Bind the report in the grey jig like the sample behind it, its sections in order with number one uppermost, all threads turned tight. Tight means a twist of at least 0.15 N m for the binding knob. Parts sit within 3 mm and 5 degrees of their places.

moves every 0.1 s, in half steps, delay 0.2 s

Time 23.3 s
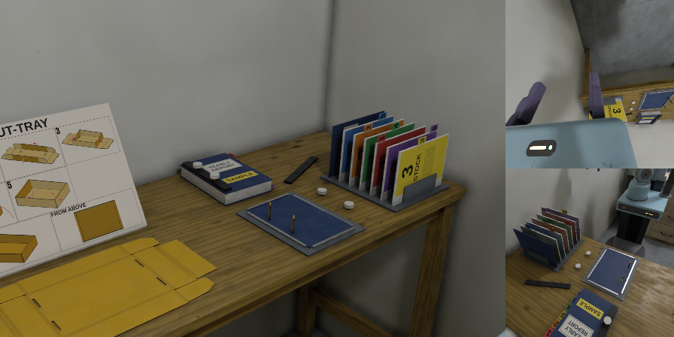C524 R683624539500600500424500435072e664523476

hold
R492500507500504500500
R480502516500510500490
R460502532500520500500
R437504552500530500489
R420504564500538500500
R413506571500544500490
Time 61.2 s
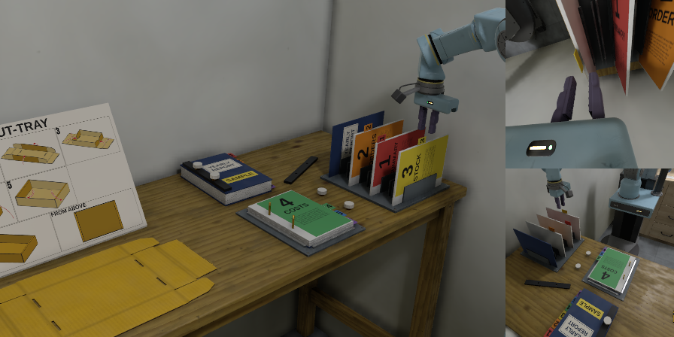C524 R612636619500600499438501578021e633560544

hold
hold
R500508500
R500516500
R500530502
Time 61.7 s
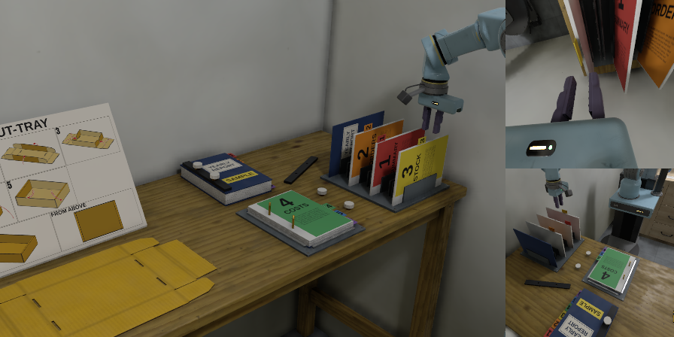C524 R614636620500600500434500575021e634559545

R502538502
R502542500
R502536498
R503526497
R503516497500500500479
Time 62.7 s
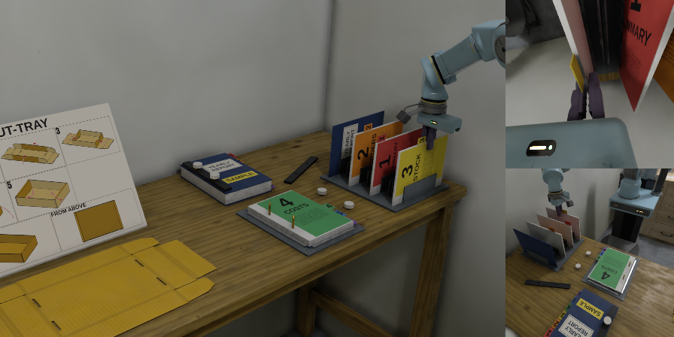C524 R615649620500600500435500576005e633563547

R500498500
R500490500
R500476500
R500456500
R498440498
R485436486497500503500
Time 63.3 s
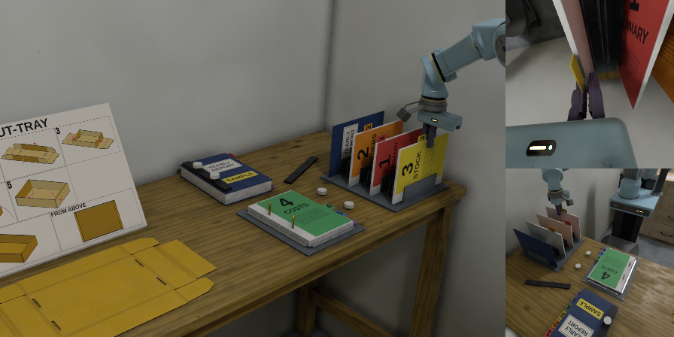C524 R615646620500600500435500576005e633562547

R466444470492500508500
R436458447484500517500
R410470425478500526500
R401476412475500529500
R399474412475500529500
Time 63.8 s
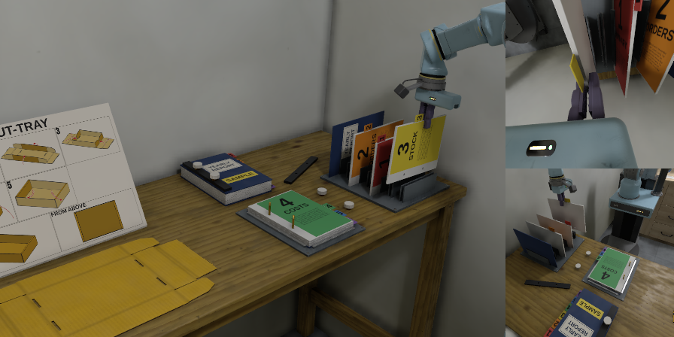C524 R607632613493600494435500576004e634556541

R402476417475502527500
R407480422474506523500
R419490439470514516500
R430502456468522507500
R444516475464532496500
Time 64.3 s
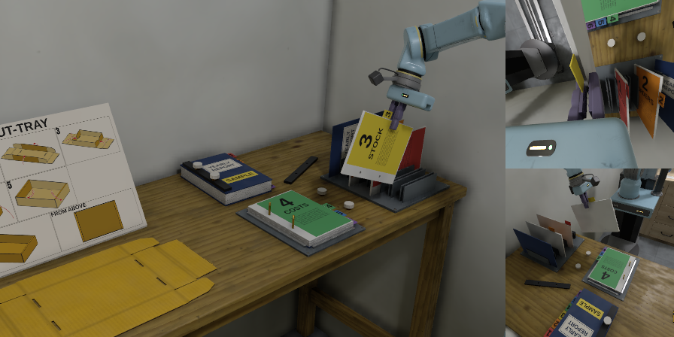C524 R583626593470592474436501577004e632552535

R454522488461538489500
R458524497462542487500
R460526497462542485500
R460526497460542485500
R459528499460542485500
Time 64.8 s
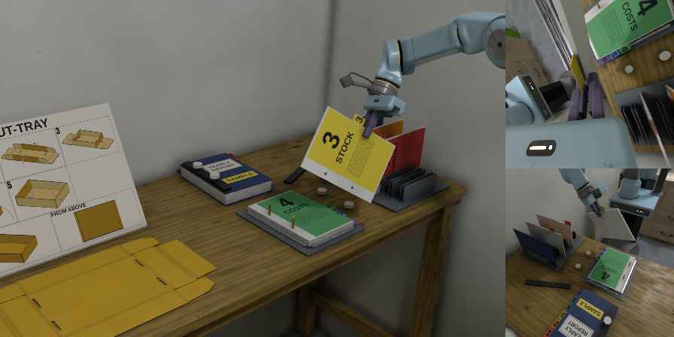C524 R565629584460580455463531588004e624561539

R459526499460542485500
R458524497462542485500
R458526497462542485500
R458526497460542485500
R457526499460542485500
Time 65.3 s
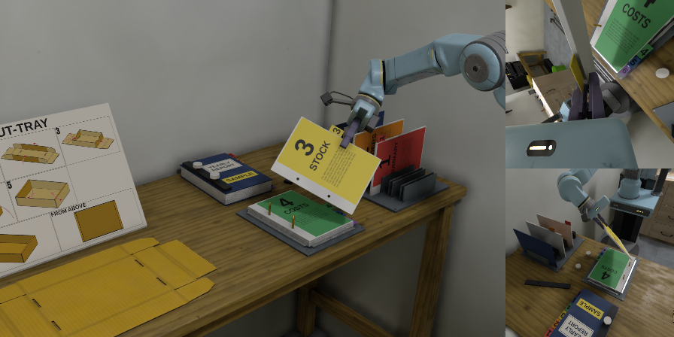C524 R554636583451568445505565576004e617572544

R459526499462540485500
R467528501470532489500
R477532501479524493500
R488530499491512496500
R496524499496504499500
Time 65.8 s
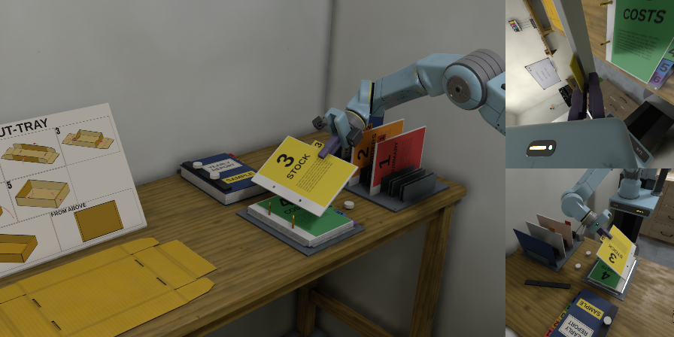C524 R543644583439556444538583542004e610582545

R500512500
hold
hold
hold
R500502500
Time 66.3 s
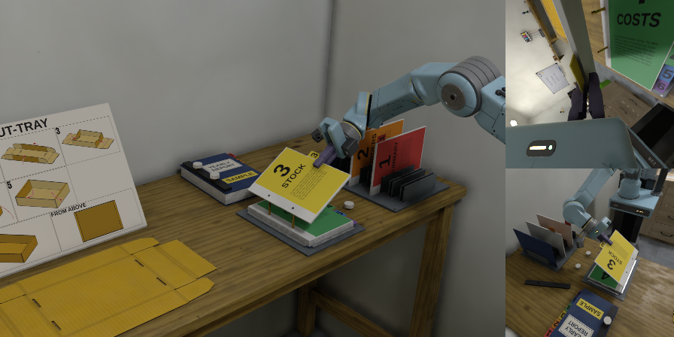C524 R541649582436554445541584535004e609585546

R500506500
R500512500
R500514500
R502514502
R502512502
R503510503
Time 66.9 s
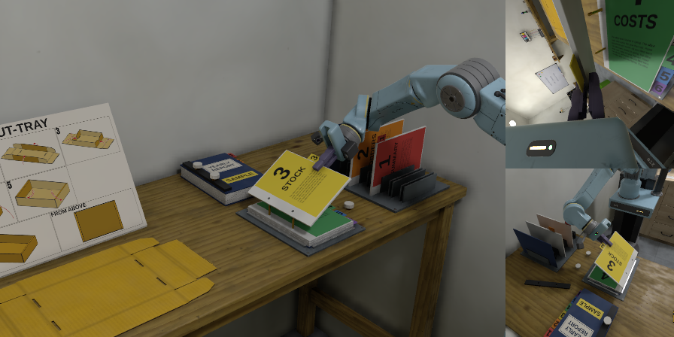C524 R541651582436554445541584536004e609586546

R503508503
R503506503
R503504503
R502502502500500498500
hold
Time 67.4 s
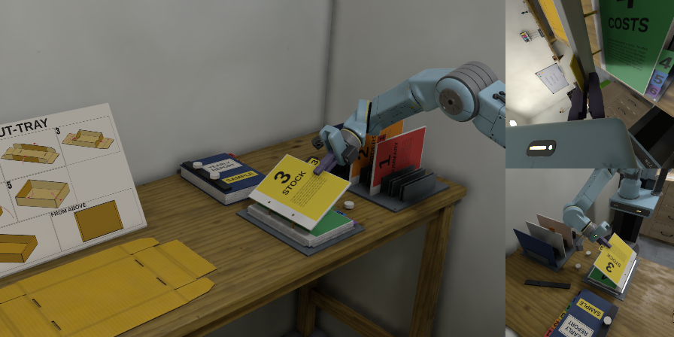C524 R542654583436554445541584535004e609588547

hold
R502500500500500498505
R500500500502500498511
R500502500
R498502500502500498511
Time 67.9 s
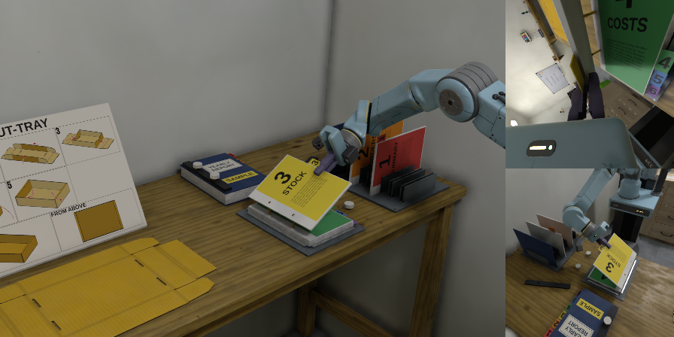C524 R542654583436554445541584535007e609588547

R502508502503500495500
R505512503508500492500
R509518506511500488500
R510522508514500485504
R510526508514500485500
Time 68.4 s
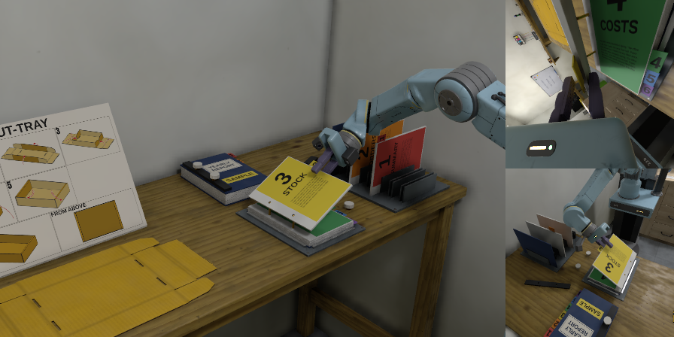C524 R543656584439560448545580539023e608588546

R508526508514500485500
R508530508514500485500
R507532506512500484505
R505532503511500486500
R503530503513500487503
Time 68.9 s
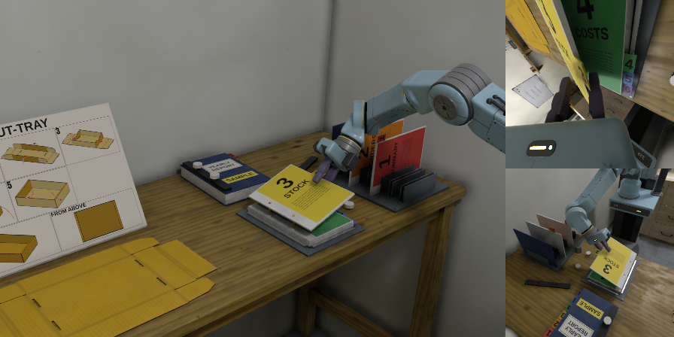C524 R545663586448573455555569547027e604588543

R503528503514500485500
R502528502511500486500
R502526502509500488500
R503524503508500492503
R505518505505500495500
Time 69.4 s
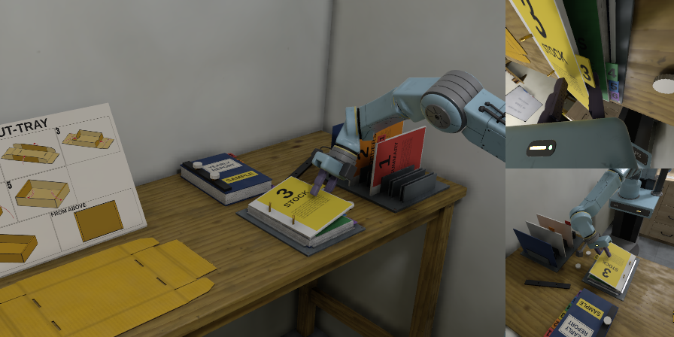C524 R546671587458584464563555554035e600591540

R509514506503500497500
R512508509503500497500
R512498511503500497500
R513476513506500493500
R513452513510496490497
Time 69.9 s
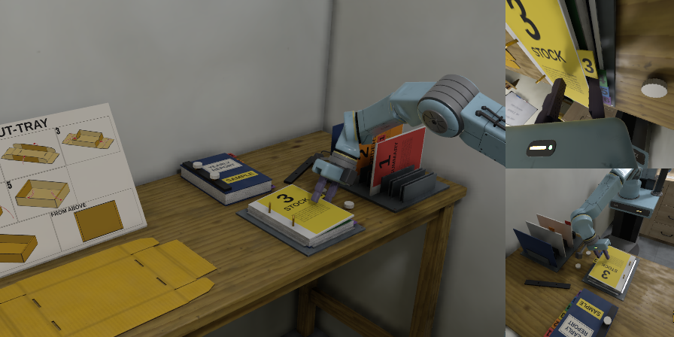C524 R549675589464588468566548557038e598593539

R516432518517486489500
R522428531520472492495
R525426543522460495500
R528426549523452497496
R528426551525448497500
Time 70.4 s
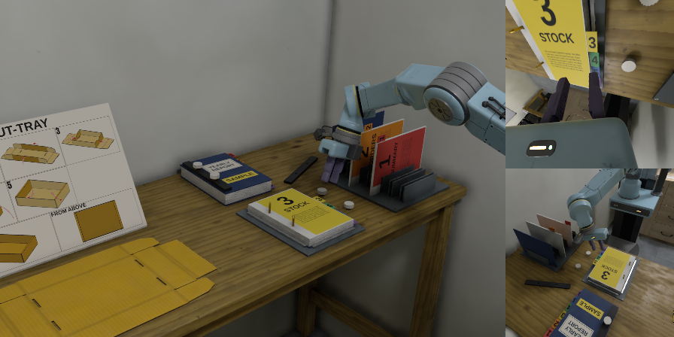C524 R554660595474594476560535572031e600586537

R529428552525448497496
R531432554523448499500
R534438559523448499497
R539452564525448497500
R543466565525448497500
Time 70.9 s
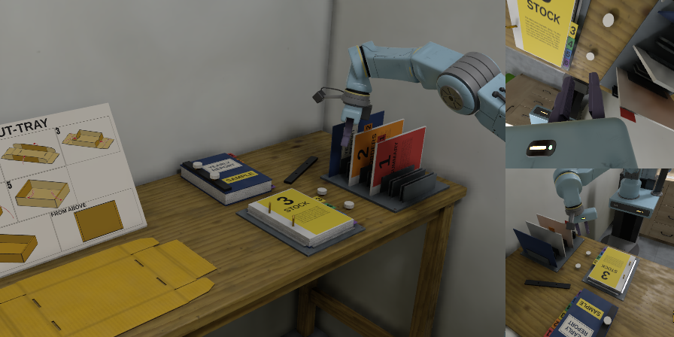C524 R561642608484598487522516596024e607583543

R550478571525448497500
R554488578523448499500
R557498582523448499500
R559508583525450497500
R554506571523454499500
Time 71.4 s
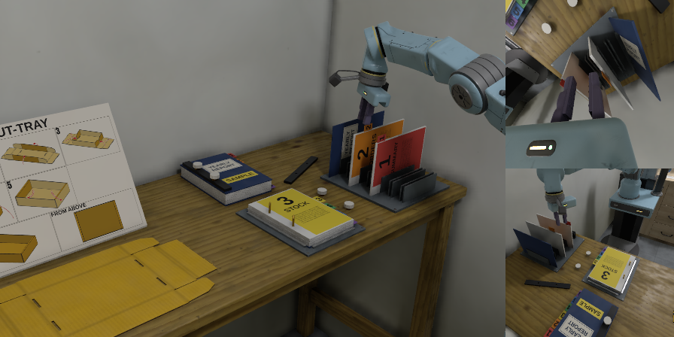C524 R575633629488599504468492595021e617586552

R546506561519460498500
R533504546513472499500
R517504526508484500500
R508500512
hold
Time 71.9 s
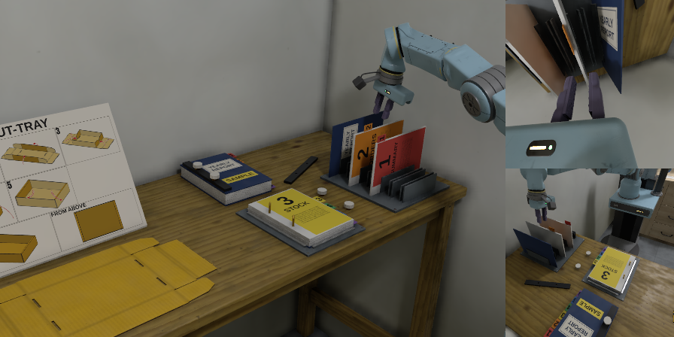C524 R587635645486598516439479576021e627593562

hold
hold
hold
hold
R500508498
R501520496
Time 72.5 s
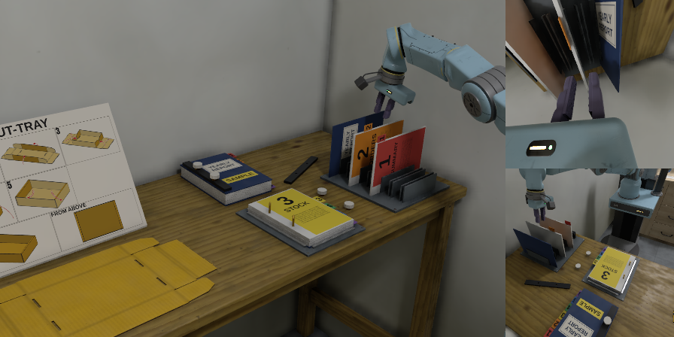C524 R588635646485597517437477574021e627594563

R501532494
R503538497498500498500
R500540498
R498538502
R498528500
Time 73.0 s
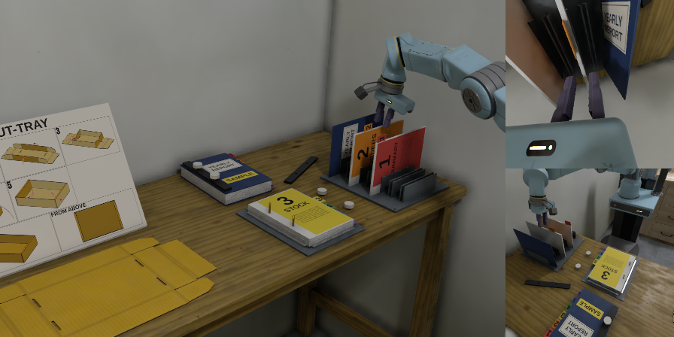C524 R588641645486598517436478574021e626591561

R500518500500500500479
R500508498
hold
hold
R500498502
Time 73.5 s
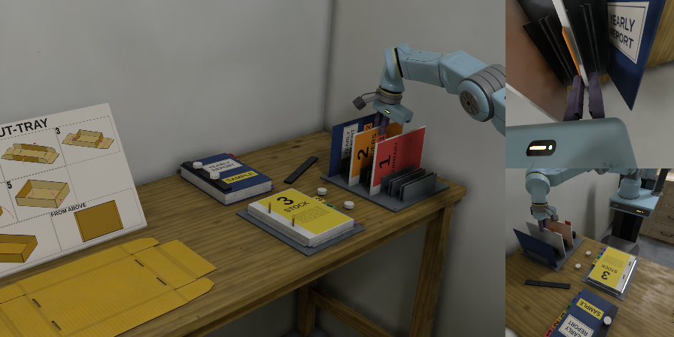C524 R588648645486598516436479574009e625592561

R500488502
R500476502
R500462502
R500456502
R498460502
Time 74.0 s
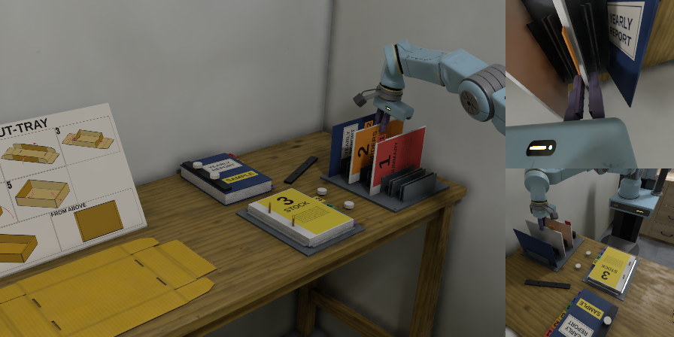C524 R588645645487598515436480574008e625592561

R498470502
R503480497500500500500
R510484490498500500500
R516480483495500497500
R512474474493498496500
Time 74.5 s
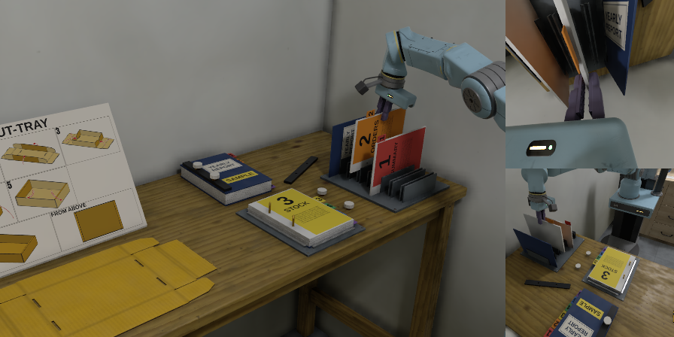C524 R589637644488598515436481575007e626591561

R479470454488498506500
R441466432482496518500
R416468418476494525500
R409472414475494527500
R405474413475494529500
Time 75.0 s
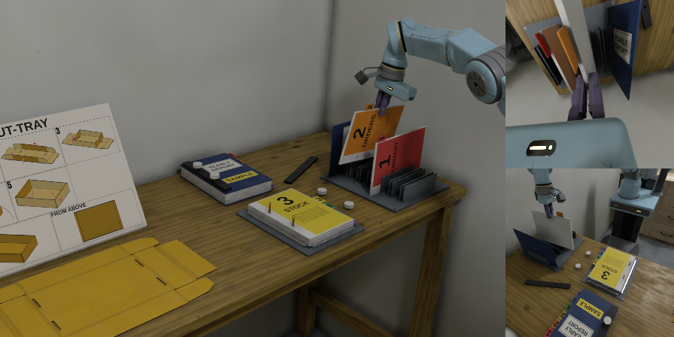C524 R582630632480598503436485575005e625581556

R407474414473496529500
R419482423470502522500
R433490434470510514500
R452504450466522505500
R467514462462530496500
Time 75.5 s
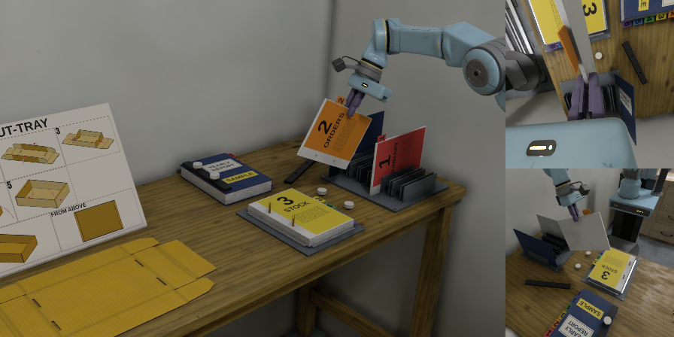C524 R560624611459589481437488577004e621575549

R478522470459534489500
R481526473460538487500
R483526474458540485500
R483526474458538485500
R483526476458536487500
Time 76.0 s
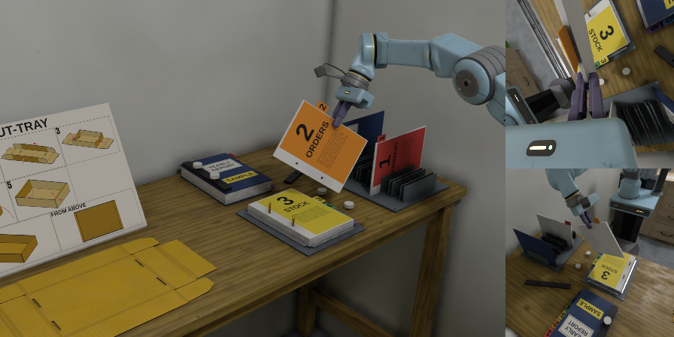C524 R550629599454580462466524591004e616580549

R483524476458538487500
R483524476460538485500
R481524475460538485500
R481524475458538487500
R482524478458538487500
